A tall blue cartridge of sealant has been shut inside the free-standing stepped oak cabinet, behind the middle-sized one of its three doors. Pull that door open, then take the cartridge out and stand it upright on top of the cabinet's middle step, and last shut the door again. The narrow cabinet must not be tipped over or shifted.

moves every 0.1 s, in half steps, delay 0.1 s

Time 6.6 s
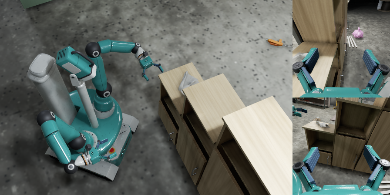C560 R444908411587507549550480416096e358886442 L504920529551512415414506449096e413885555

L500500500
hold
hold
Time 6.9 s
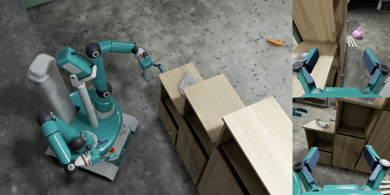C560 R444909411587507549550480416096e358887442 L504921529551512415414506449096e413886555

hold
R516514500502500501500 L504504482503504505500
R532530497502500504500 L508508463507508511500
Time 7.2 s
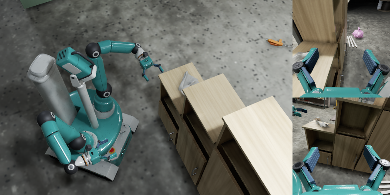C560 R444909411587507549550480416096e358887442 L504921529551512415414506449096e413886555

R549548495503498505500 L513512447512510514500
R559560496502498507500 L515514435515512517483
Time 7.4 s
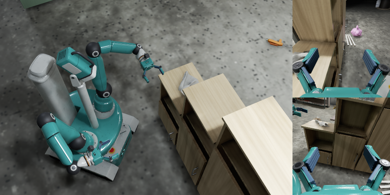C560 R447912411587508549550481415096e358887439 L505922525548516414412504452096e413886556

R569568493504500508500 L517518427518512519500
R573570494503502510500 L516518424519512518468
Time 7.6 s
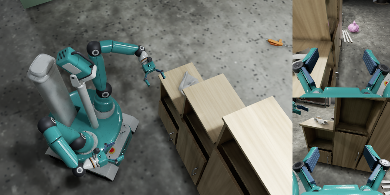C560 R454919410586509550551484416096e361887432 L507924517543524413410501456096e414887559

R573574494503502510500 L517518422520512516500
R573574494503502510494 L517518422520512516460
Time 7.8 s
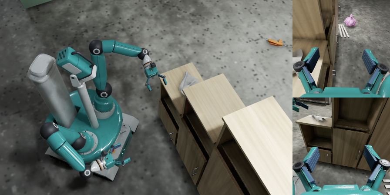C560 R462927410586512550552486415096e365887424 L509926509537533413408498460090e418888562

R573574494503504510500 L517518422520512513470
R575572495501506508484 L516516424520510510469
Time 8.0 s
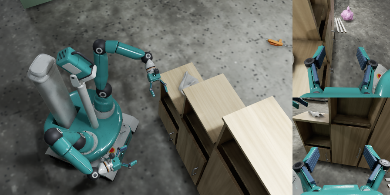C560 R470936409585514550552489415096e372889416 L511928500530542415407495465064e424888563

R575572495500506510500 L516516424520508510500
R573572494501506511487 L518516425520508510480
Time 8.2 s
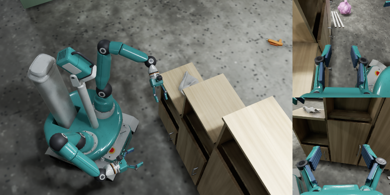C560 R479944409586517549551492414083e379891410 L513930492525550417405494468039e431888562

R575572492501506508500 L518516425520506510500
R573574494501506508485 L516516424521506509478
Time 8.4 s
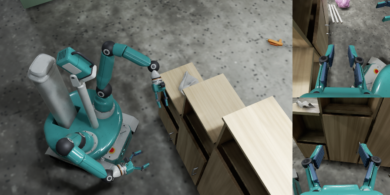C560 R487952408586520548550494413075e387894404 L515932483520558421405493470028e438889559

R573572494501508508500 L516516424521504509500
R575572495501508508485 L516516424519502508488
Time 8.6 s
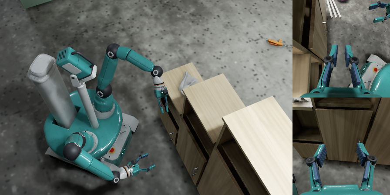C560 R495960408586523546548496413065e396898400 L516934475516565426404492472012e445890554

R575572495499508507500 L518516425519502505500
R575572492499510507490 L517516427521500506500
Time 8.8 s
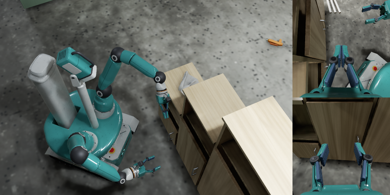C560 R503969407586525544546498411055e405902396 L518937466514571431404491472000e451891547

R575572492499510507500 L515516425519498505500
R573572494499510507500 L516516424519496505500
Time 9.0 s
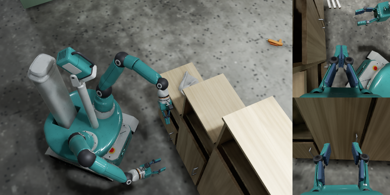C560 R511977407586528542544499410046e414908394 L520939458512577437404491472000e457893539

R573572494498512506500 L518514425519494502500
R575572492498512506500 L517514427517494501500
